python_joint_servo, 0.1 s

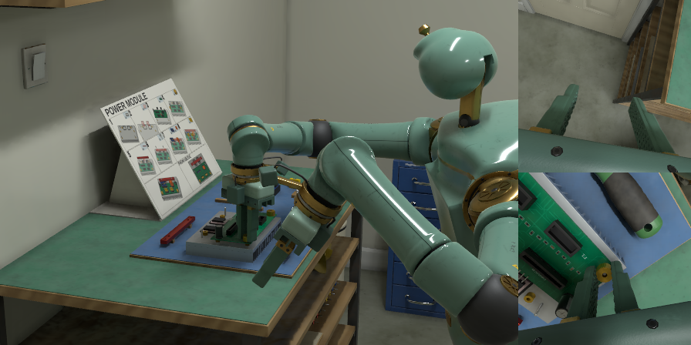R joints 101 28 -74 94 -142 129 150, 566 -124 63, 0 0 -100, -73 68 0, 17. L joints 79 76 -31 126 -132 111 -4, 514 346 184, 53 -11 -84, -21 -98 0, 60. Torso joints 161. Camera 490 1568 702, 3 -96 -29, -100 -3 1
right.servo_j([1.756, 0.490, -1.291, 1.634, -2.483, 2.254, 2.626])
right.gripper.move(0.017)
left.servo_j([1.374, 1.331, -0.547, 2.195, -2.306, 1.932, -0.070])
left.gripper.move(0.060)
torso.move(0.161)

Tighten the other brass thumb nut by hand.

right.servo_j([1.752, 0.488, -1.286, 1.631, -2.490, 2.259, 2.656])
right.gripper.move(0.009)
left.servo_j([1.374, 1.330, -0.548, 2.194, -2.307, 1.933, -0.071])
